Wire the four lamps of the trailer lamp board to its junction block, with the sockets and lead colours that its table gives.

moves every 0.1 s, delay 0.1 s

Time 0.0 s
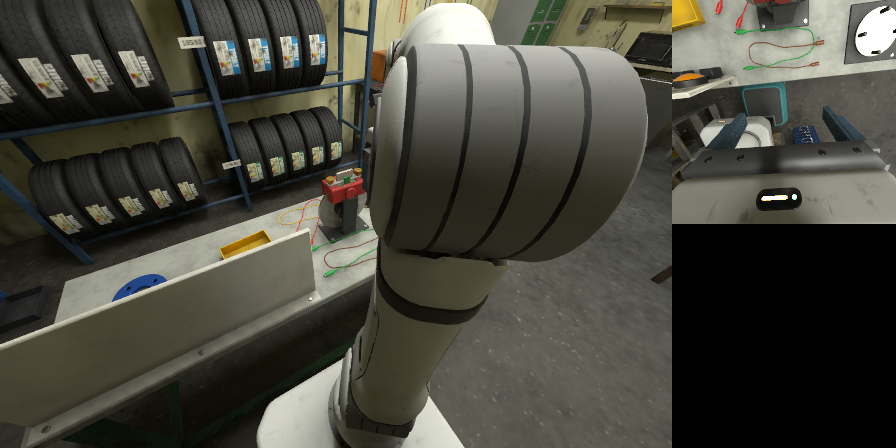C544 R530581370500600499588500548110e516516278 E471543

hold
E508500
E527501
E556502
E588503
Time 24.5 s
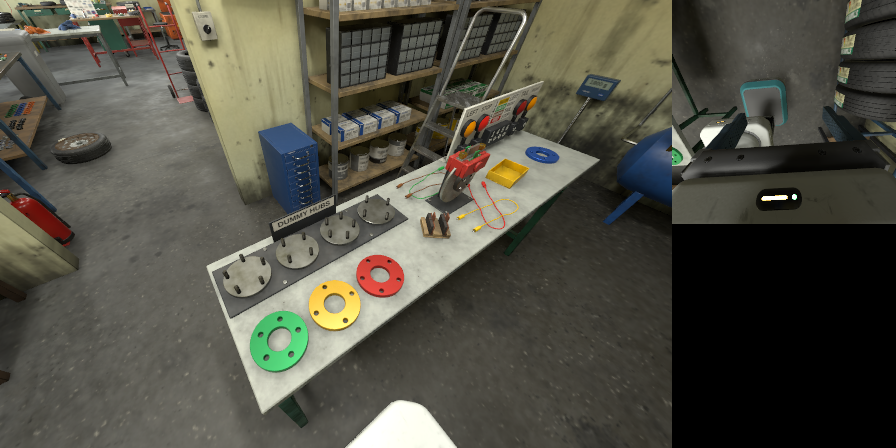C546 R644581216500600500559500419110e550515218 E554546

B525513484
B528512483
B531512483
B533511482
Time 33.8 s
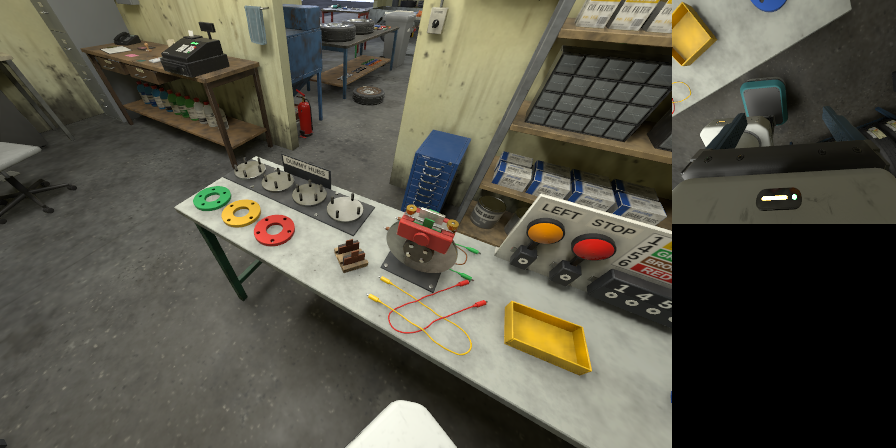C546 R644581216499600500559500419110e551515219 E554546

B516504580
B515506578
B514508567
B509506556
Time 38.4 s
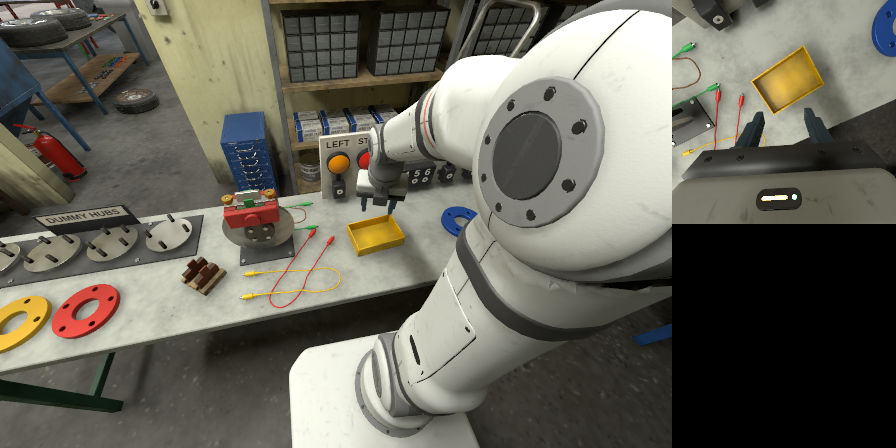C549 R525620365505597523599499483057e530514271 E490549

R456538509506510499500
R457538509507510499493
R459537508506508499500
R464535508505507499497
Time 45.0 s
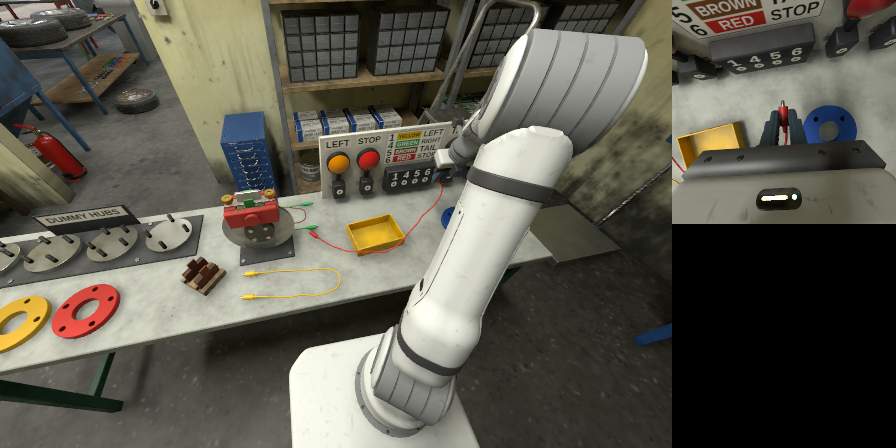C549 R582627405494593537599500515013e550525311 E490549

R513538519500497500500
R504530525
R498523527
R495515525
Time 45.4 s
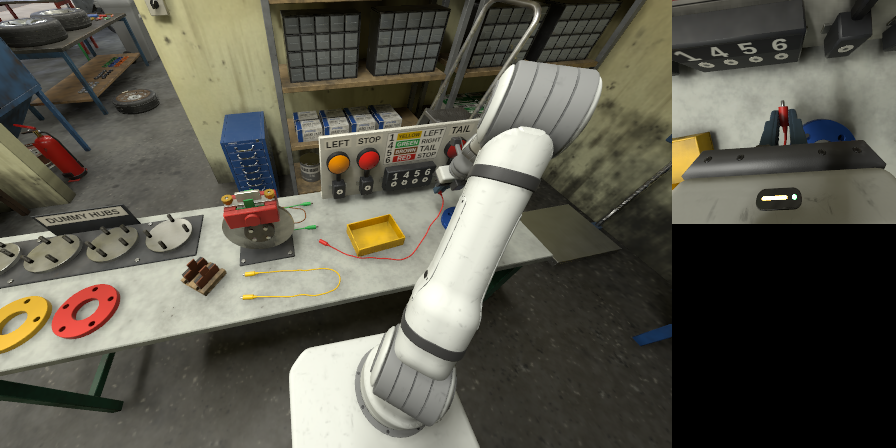C549 R588644412492593536598500520013e558534324 E490549

R496508521
R497503514
R498500508
R499499503
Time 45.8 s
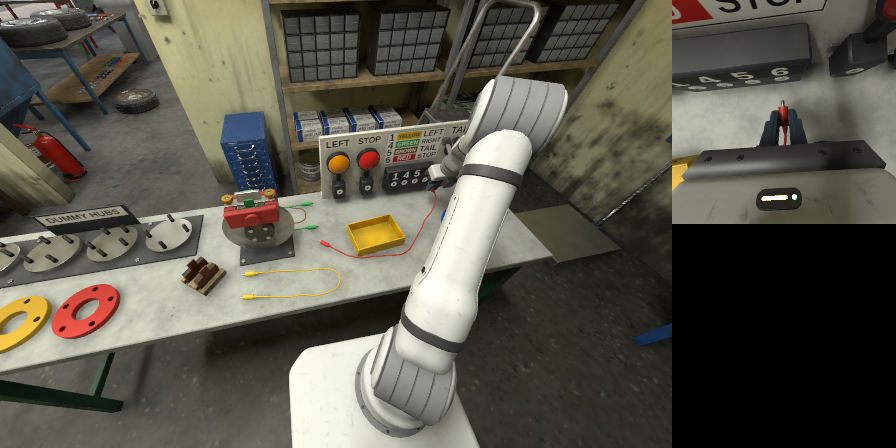C549 R587649421492593537598500520013e558540331 E490549

hold
R500500500
hold
hold
R500500502
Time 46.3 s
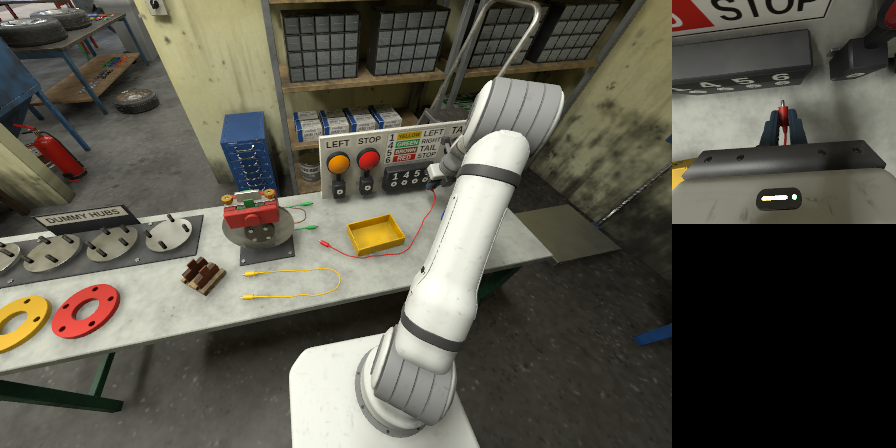C549 R586649422492593537598500520013e558540332 E490549

R500500505
R499501508
R498501511
R498501511
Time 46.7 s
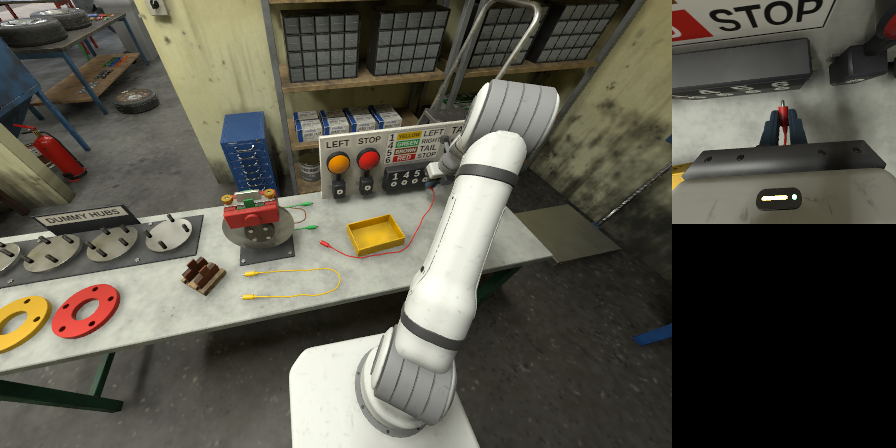C549 R586649425492593537598500520013e558541333 E490549

R498501510
R498500509
R498499509
R498500509
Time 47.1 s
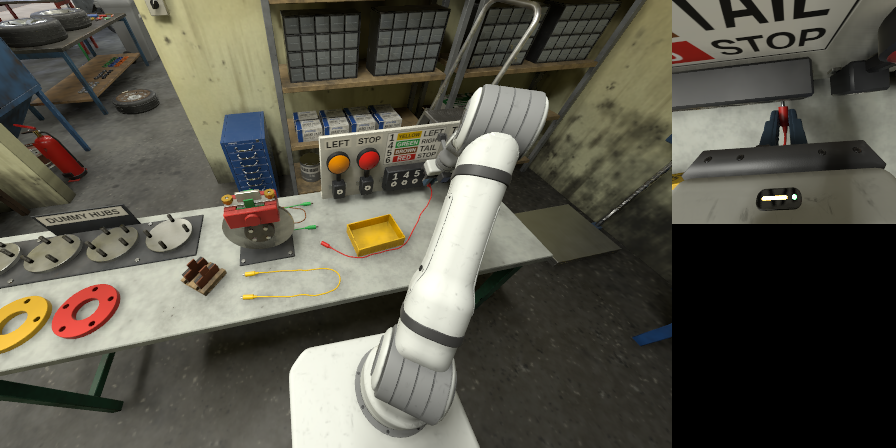C549 R585650429492593536598500520013e558544336 E490549

R497500511501499500500
R497499511
R497499509
R498499508
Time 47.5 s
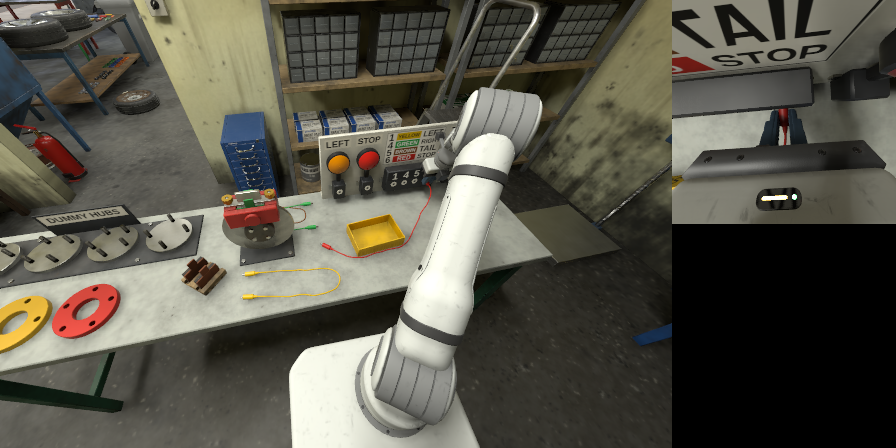C549 R585650431492593535598500521013e558545338 E490549

hold
hold
R498500506
R499500505
R499500502
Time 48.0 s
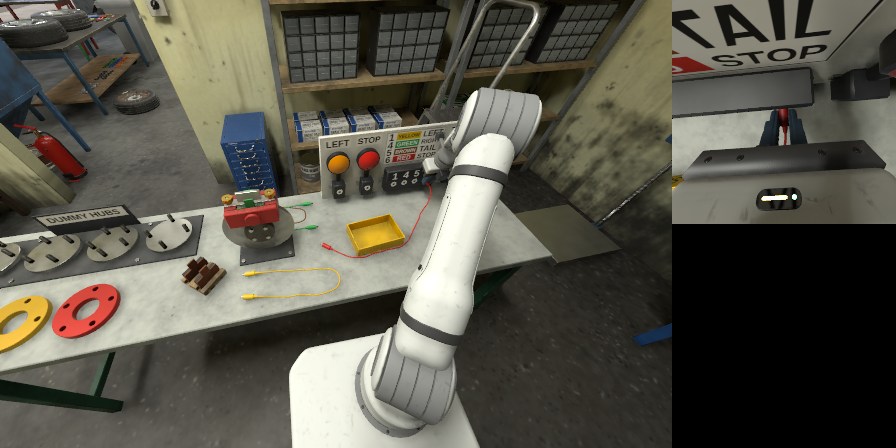C549 R585650431492593535598500521013e558546338 E490549

R500500500
R500499499
hold
hold
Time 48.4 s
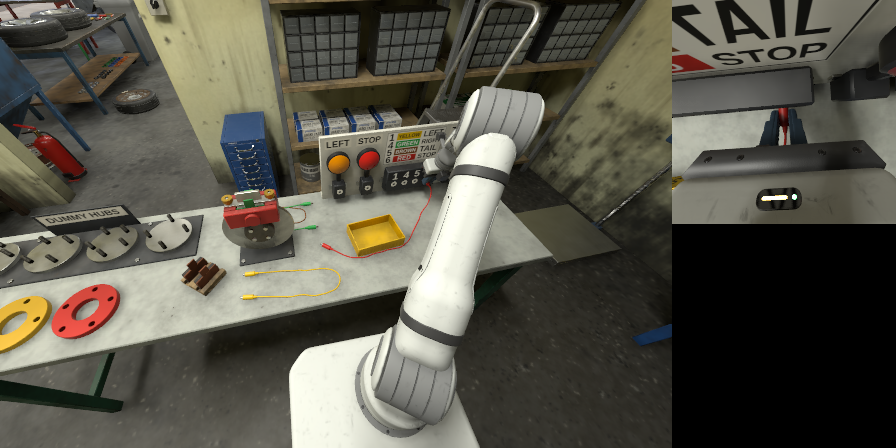C549 R585650431492593537598500521013e558545337 E490549

R500499499500500500514
hold
hold
hold
hold
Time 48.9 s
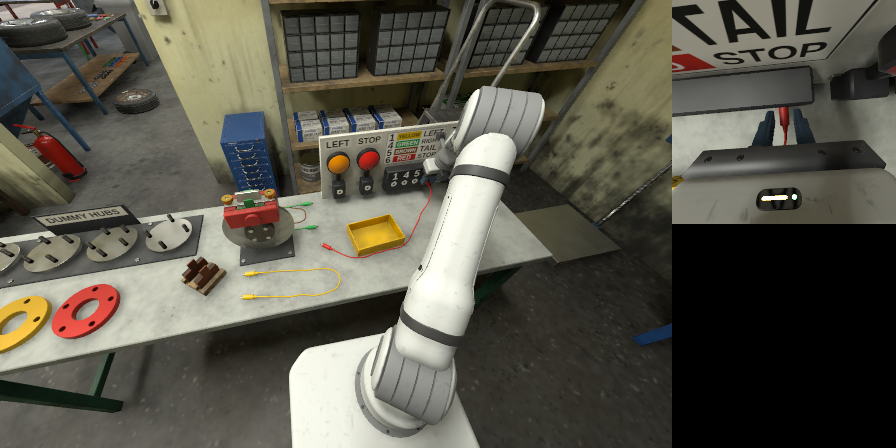C549 R585650431492593536598500521027e558545337 E490549

hold
R501496497
R501492494
R498486489
R493483484500498500500
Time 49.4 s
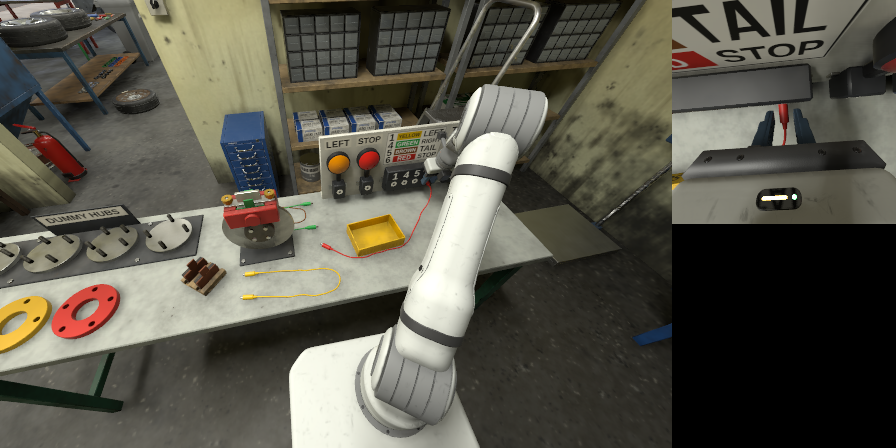C549 R585648429492593537598500521027e558543335 E490549

R482484478500495500500
R471488473500492500503
R458494469500489500500
R450499466500487500504
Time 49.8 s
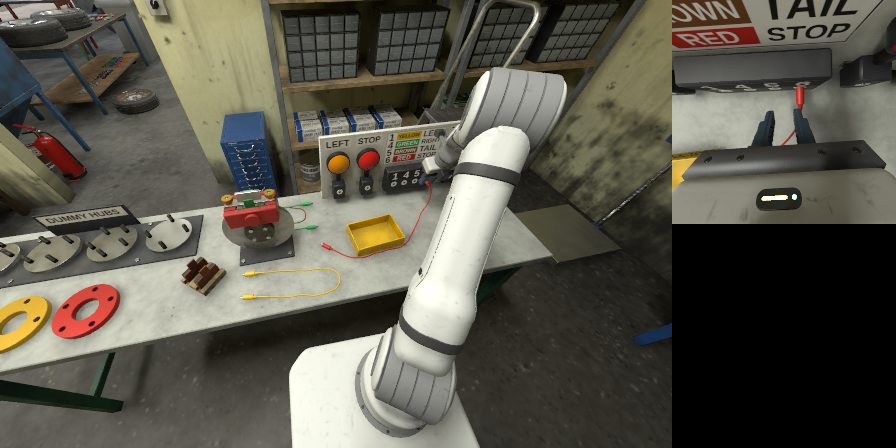C549 R578642420490593536596500528027e553535327 E490549

R446502466500487500500
R446503466500487500500
R446503465499486500500
R446502465499486501503
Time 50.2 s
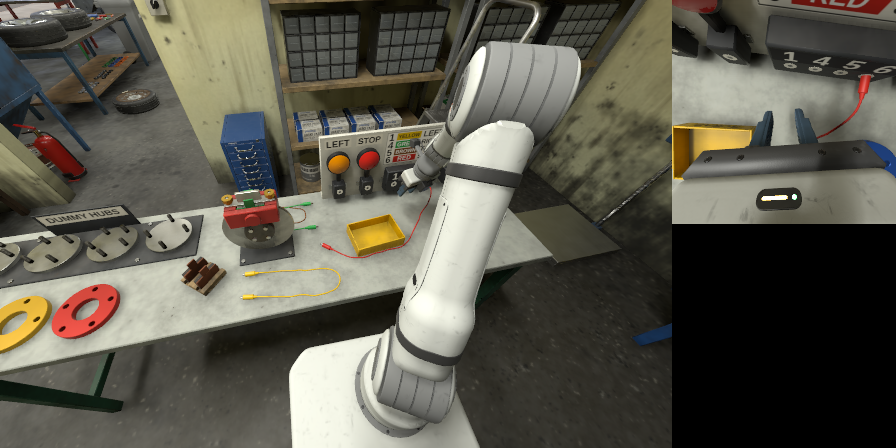C549 R556642406484593534589499545031e544527318 E490549

R445502465500486501500
R445502466500486500500
R446502465500486500500
R446502465499486501500
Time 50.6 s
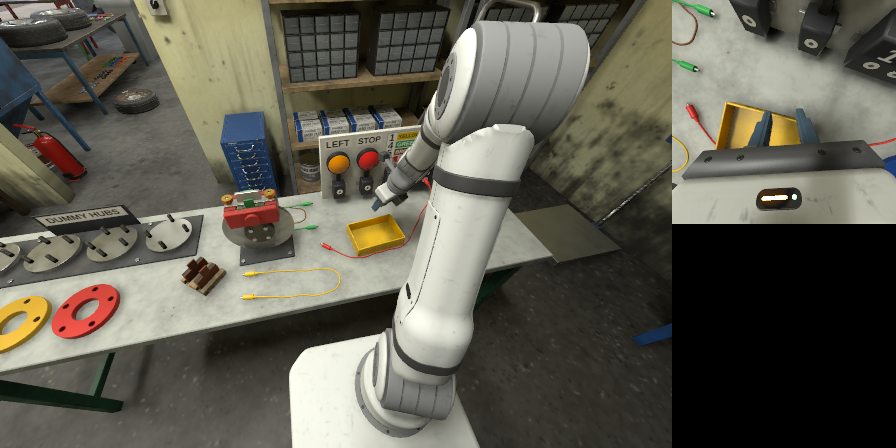C549 R532643391477593530578499563034e535522309 E490549

R446502465499486501500
R446503466500486501504
R449504468500487501500
R454506470499488500500
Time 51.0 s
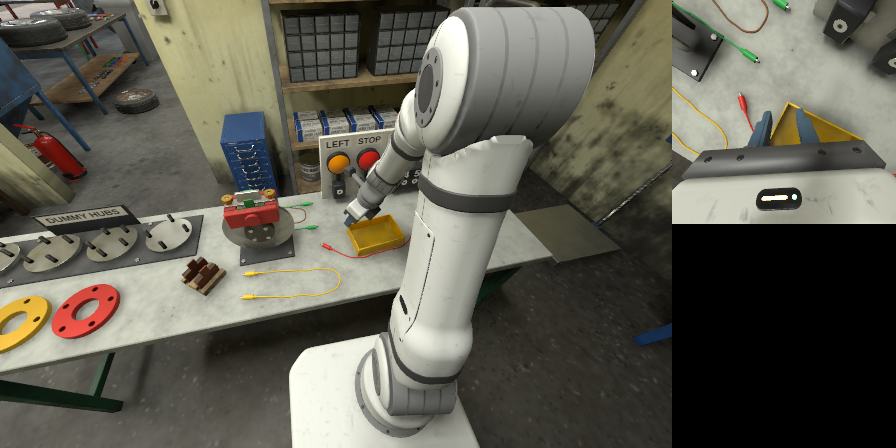C549 R509644376471593524563499578034e528519301 E490549

R464509477499491500500
R474511484500494501500
R486510492500496501500
R495508497
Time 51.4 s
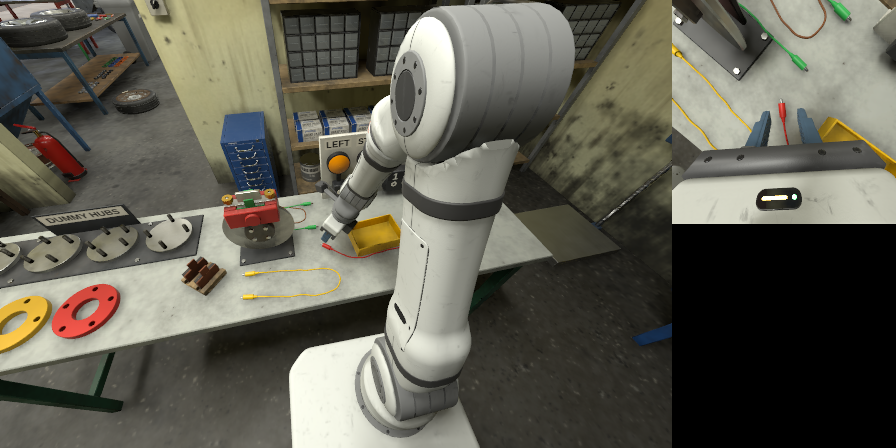C549 R493648365468593520552499585038e523518299 E490549

R499505500
hold
hold
hold
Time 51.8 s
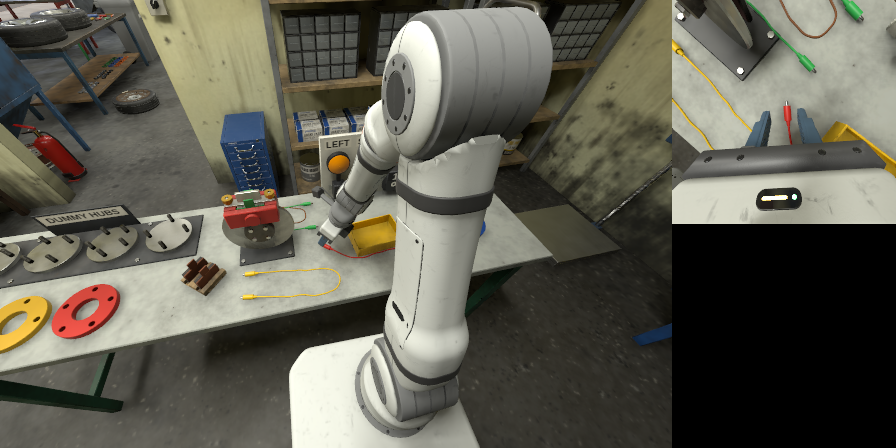C549 R491650365468593519551500586038e522519301 E490549

R501504501
R501510502
R501518503
R501522503
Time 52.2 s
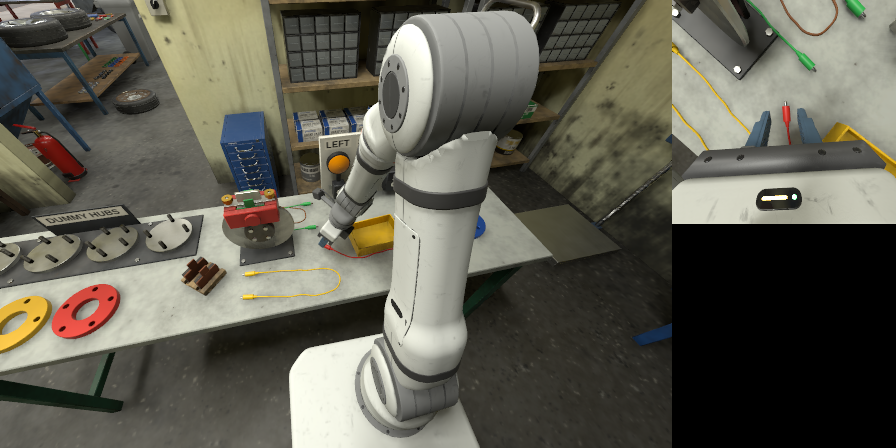C549 R491653365468593519550500586038e522520304 E490549

R501521502
R501517501
R501511500
R500506500
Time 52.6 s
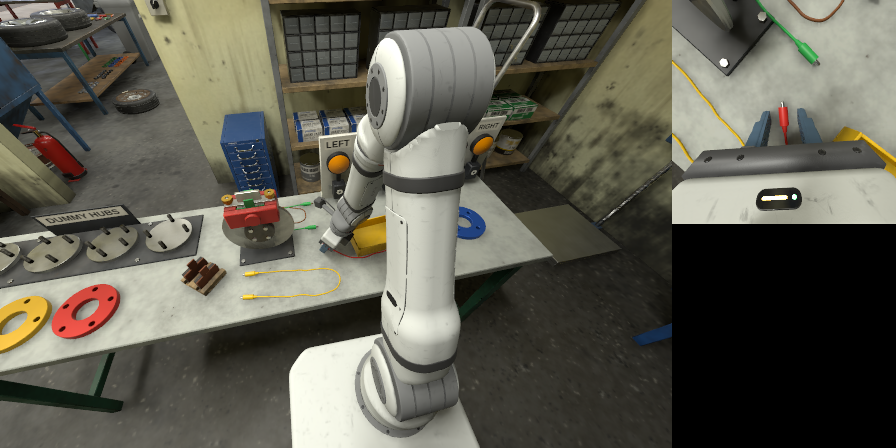C549 R492662366468593519550500586038e520524312 E490549

R500503500
hold
hold
R500500500500500500462
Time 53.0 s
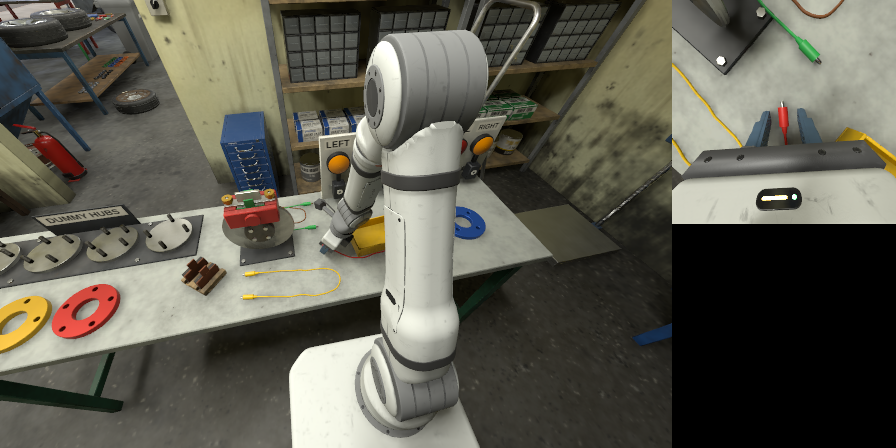C549 R492663366468593519550500586038e520525314 E490549

hold
hold
hold
hold
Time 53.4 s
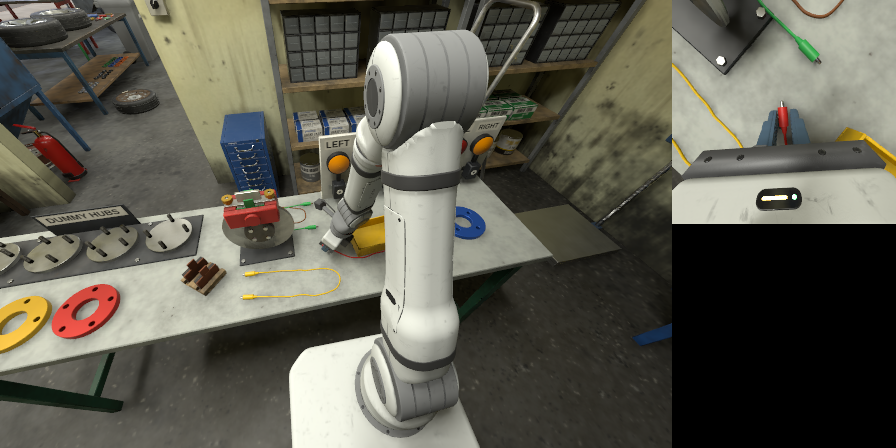C549 R492663366468593519550500586014e520524314 E490549

hold
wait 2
R500496500
R500490500
R500481500500502500500
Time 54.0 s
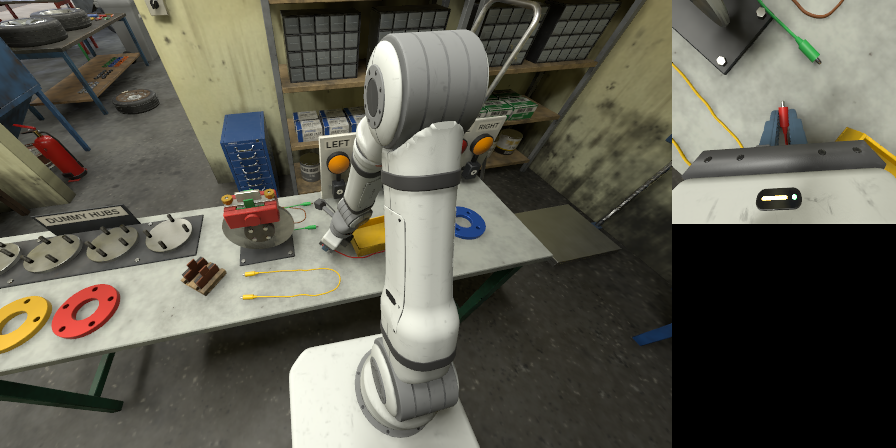C549 R492662366468593519550500586013e520524313 E490549

R501472499500504500500
R504461499500506500500
R508453499500509500500
R515449500500512500500
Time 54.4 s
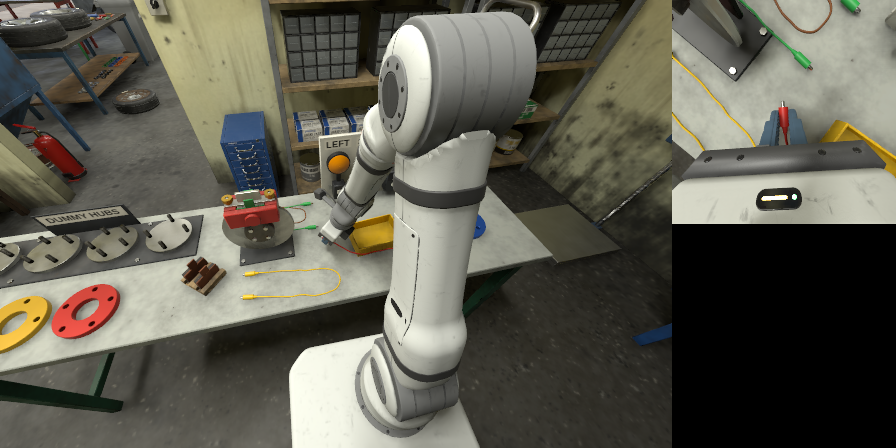C549 R493651366469593521555500584013e522519301 E490549

R522448500500514500500
R530452503499515500500
R536457506499516500500
R540466512499516500500
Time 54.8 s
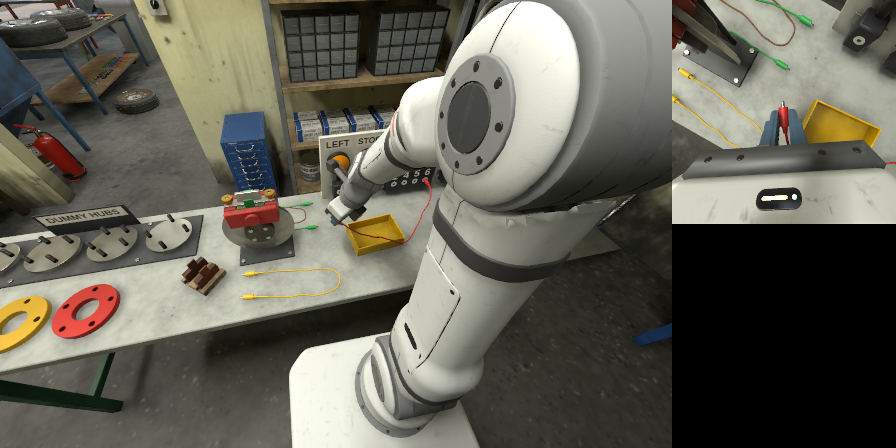C549 R502628367473593527570500571013e528514280 E490549

R543475517500516499500
R540490522500516499500
R536505527500516500500
R529522532500515500500
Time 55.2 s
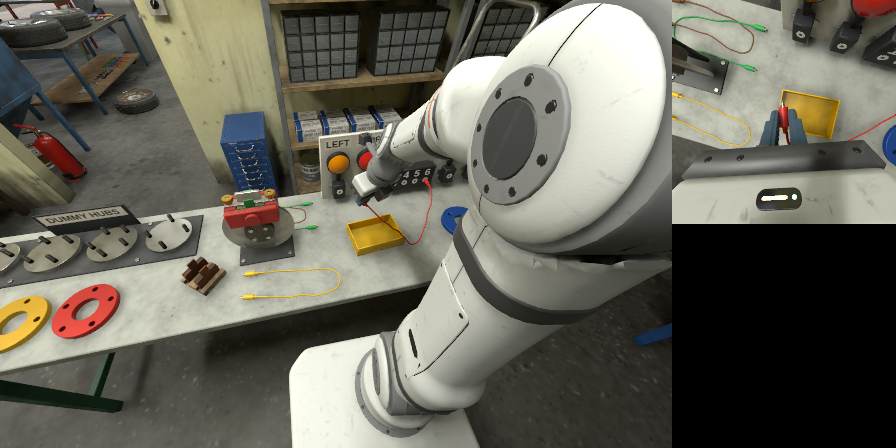C549 R519617373480593532585500553013e530514275 E490549

R524535535500515500500
R519541536500515500500
R516542536500514500500
R510540535501510499500
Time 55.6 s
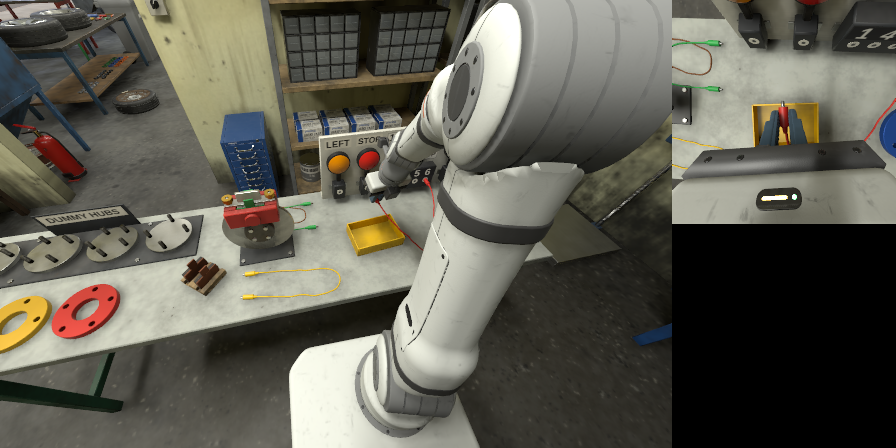C549 R530630387488593535595500532013e531517294 E490549

R505536534501507499500
R499529533500504500500
R495523531
R494515526
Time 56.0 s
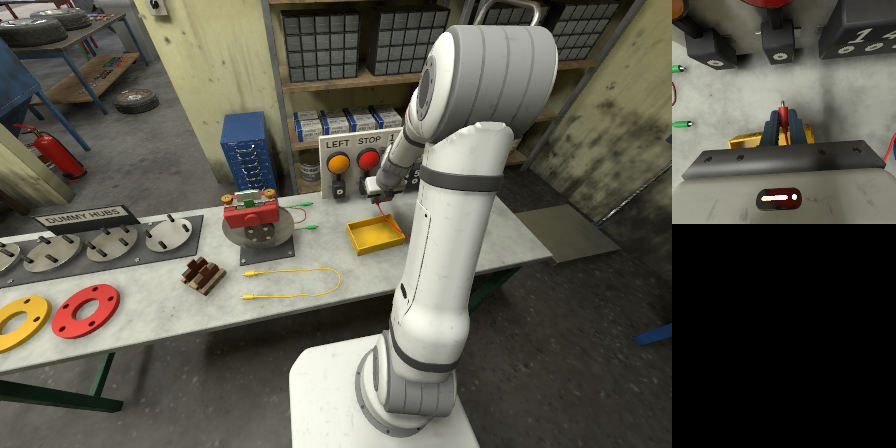C549 R533645402492593536598500521013e533524314 E490549

R496509520501500500500
R497503513
R498501508
hold
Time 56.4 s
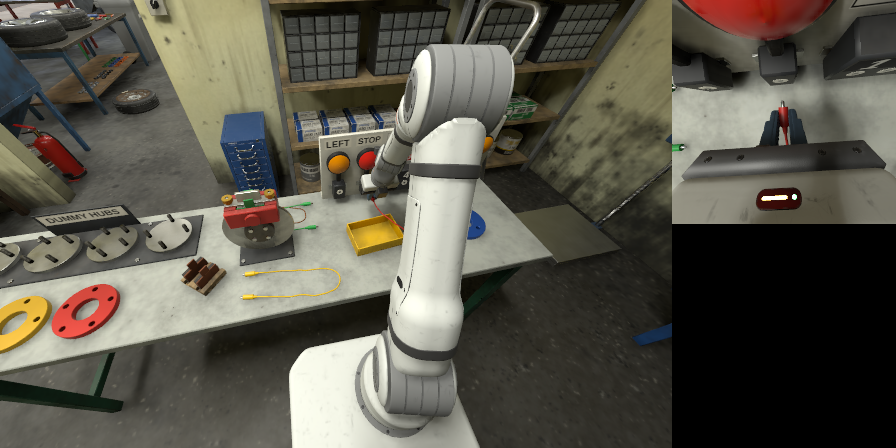C549 R531650411492593536598500521013e532529323 E490549

hold
hold
R499499502
R499499505
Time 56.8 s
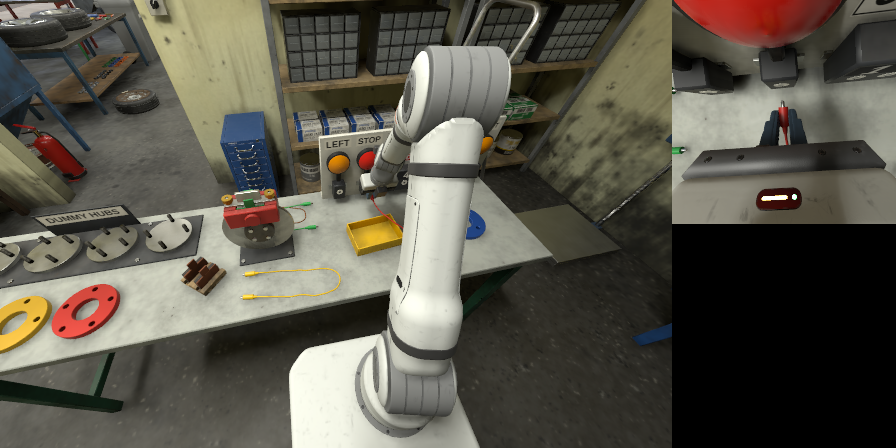C549 R531650412492593537598500521013e532529324 E490549

R498499507
R498499509
R498499509
R498499509
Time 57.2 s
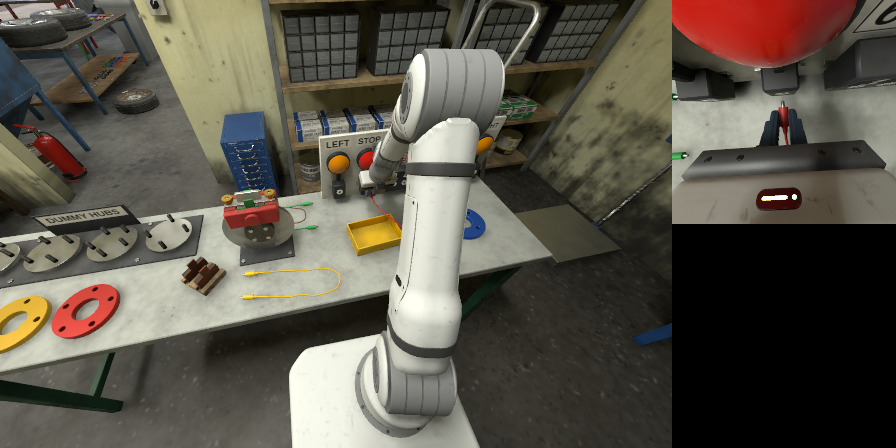C549 R530650415492593537598500521013e532530325 E490549

R498499509
R498500509
R498500510
R497499511
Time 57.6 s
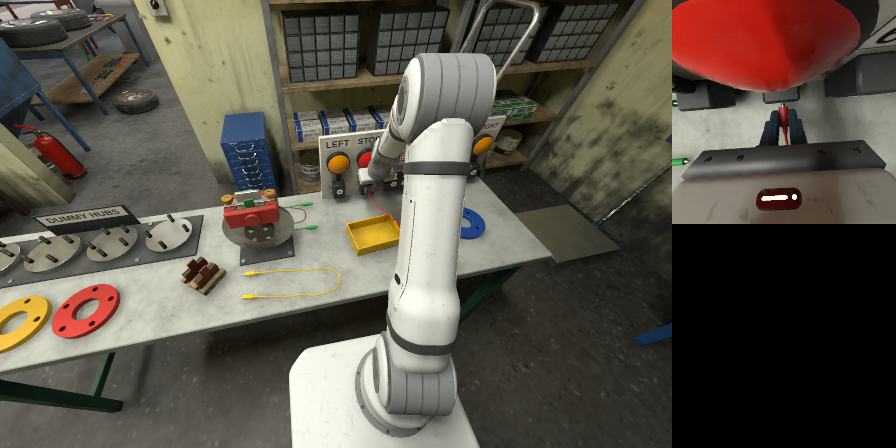C549 R530650418493593536598500521013e531532328 E490549

R497499511
R498499509
hold
hold
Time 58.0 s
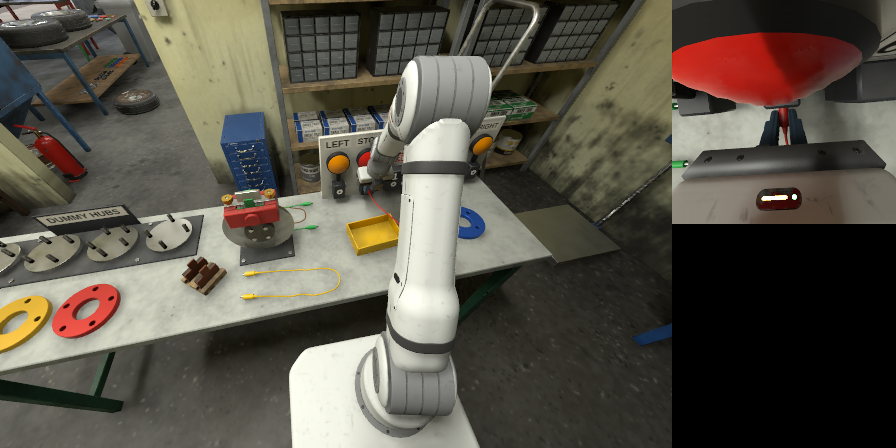C549 R529650420493593535598500521013e531533330 E490549

R498499506
R499499505
R499499502
R500499500
R500499499
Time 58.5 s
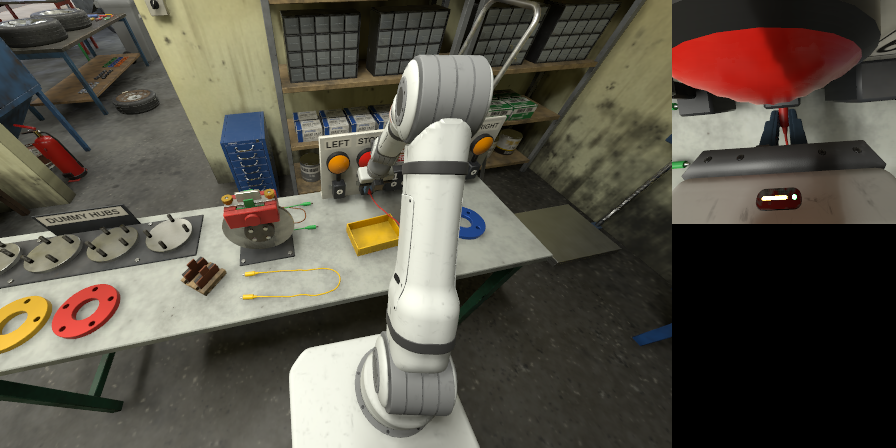C549 R529650419493593536598500521013e531533329 E490549

hold
hold
R500499499500500500514
hold
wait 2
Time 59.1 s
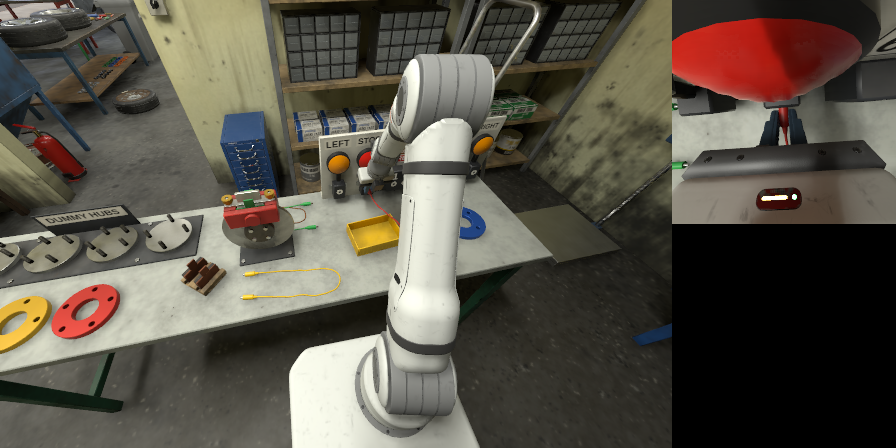C549 R529650419493593537598499521013e531532328 E490549

hold
hold
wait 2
R501496497
R501491494
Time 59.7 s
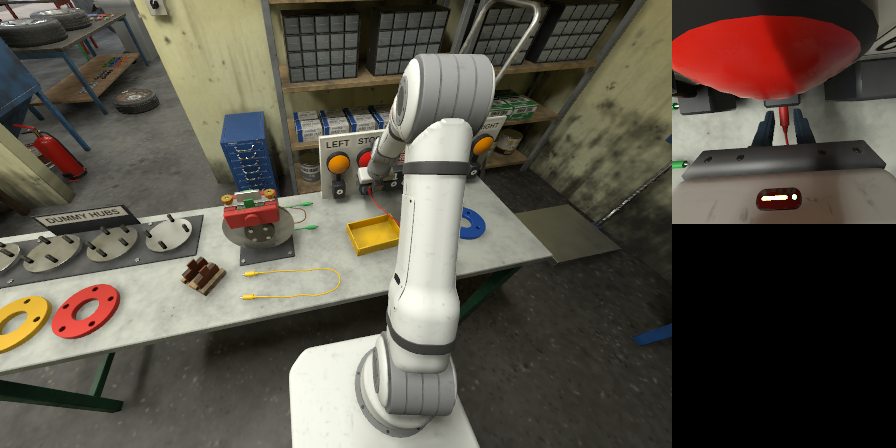C549 R529650419492593537598500521027e531532328 E490549

R501483490500502500500
R500476485499505500500
R497467479496509500500
R493461473492514499503
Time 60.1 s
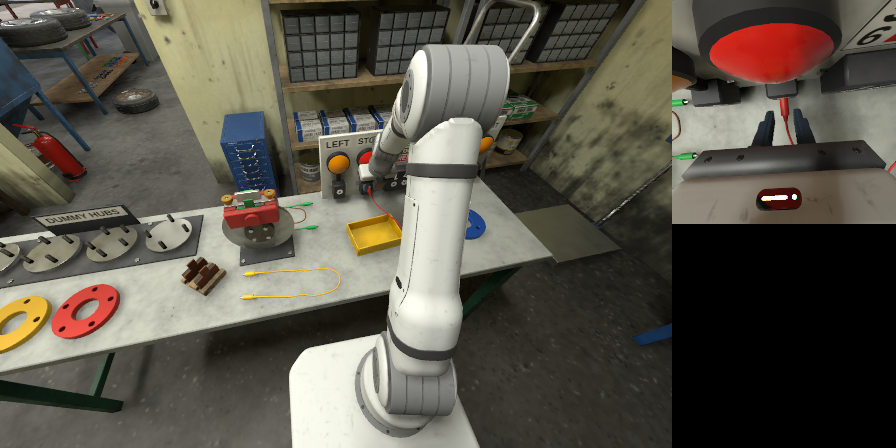C549 R530643415494593536598500518027e531528321 E490549

R488457468486520500500
R483456467481525501500
R476461470479527502500
R467469475479528504500
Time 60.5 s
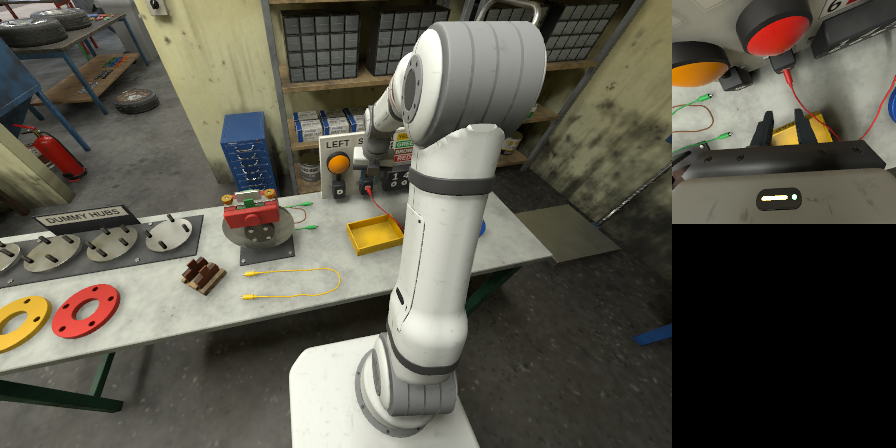C549 R525625402501598519599501490030e528522309 E490549

R456481483483528506500
R448491492489527505504
R443500499496527502500
R443508505502528499505
